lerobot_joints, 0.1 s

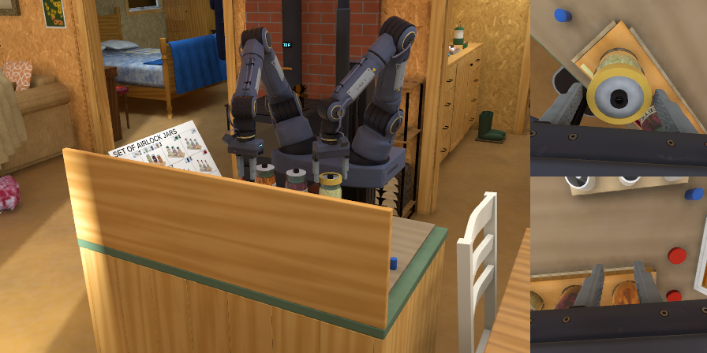R joints -26 41 -13 88 -12 58 22, 506 -95 161, 0 0 -100, 0 -100 0, 36. L joints -13 23 3 119 -28 47 83, 374 143 147, 0 0 -100, 72 -70 0, 86. Torso joints 589. Base. Camera 1903 857 783, -79 -50 -35, -52 85 -3
{"right_j1.pos": -26.0, "right_j2.pos": 41.3, "right_j3.pos": -13.5, "right_j4.pos": 88.0, "right_j5.pos": -12.3, "right_j6.pos": 57.6, "right_j7.pos": 22.3, "right_grip.pos": 32, "left_j1.pos": -13.2, "left_j2.pos": 22.9, "left_j3.pos": 2.7, "left_j4.pos": 119.1, "left_j5.pos": -28.0, "left_j6.pos": 47.2, "left_j7.pos": 82.5, "left_grip.pos": 78, "t1.pos": 589.1, "forward.pos": 0.0, "left.pos": 0.0, "turn_left.pos": 0.0}

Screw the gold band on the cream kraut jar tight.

{"right_j1.pos": -26.0, "right_j2.pos": 41.3, "right_j3.pos": -13.5, "right_j4.pos": 88.0, "right_j5.pos": -12.3, "right_j6.pos": 57.6, "right_j7.pos": 22.3, "right_grip.pos": 32, "left_j1.pos": -10.3, "left_j2.pos": 23.1, "left_j3.pos": 5.9, "left_j4.pos": 119.1, "left_j5.pos": -29.6, "left_j6.pos": 47.8, "left_j7.pos": 67.4, "left_grip.pos": 44, "t1.pos": 589.1, "forward.pos": -0.1, "left.pos": 0.0, "turn_left.pos": 0.0}
